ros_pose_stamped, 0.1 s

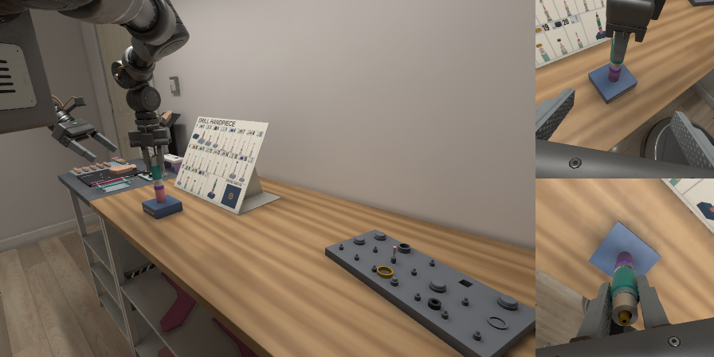R 590 -7 149, 0 0 -100, 30 -95 0, 28. L 541 130 211, 13 -72 -68, -98 -18 0, 110. Camera -221 -543 390, 93 21 -31, 20 -98 -5
right_pose: {position: {x: 0.5902, y: -0.0070, z: 0.1493}, orientation: {x: 0.988, y: 0.153, z: 0.001, w: 0.002}}
right_gripper: {position: 0.0283}
left_pose: {position: {x: 0.5411, y: 0.1297, z: 0.2107}, orientation: {x: 0.703, y: -0.587, z: 0.310, w: 0.256}}
left_gripper: {position: 0.1100}

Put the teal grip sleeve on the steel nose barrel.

right_pose: {position: {x: 0.5904, y: -0.0068, z: 0.1361}, orientation: {x: 0.988, y: 0.153, z: 0.000, w: 0.001}}
right_gripper: {position: 0.0000}
left_pose: {position: {x: 0.5419, y: 0.1297, z: 0.2103}, orientation: {x: 0.703, y: -0.587, z: 0.310, w: 0.257}}
